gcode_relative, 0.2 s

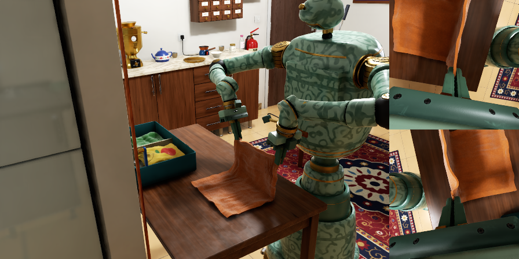R 396 -115 944, 1 39 -92, 100 1 2, 4. L 394 135 942, 1 -20 -98, -100 1 -2, 3. Base. Camera 1131 953 1520, -41 -83 -38, -88 46 -5

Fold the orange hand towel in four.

T1 G91 G1 X22.9 Y1.0 Z-1.2 A-1.9 B0.6 C0.1 S0.0
T2 G91 G1 X22.6 Y0.1 Z-2.0 A0.9 B0.7 C-0.1 S0.0
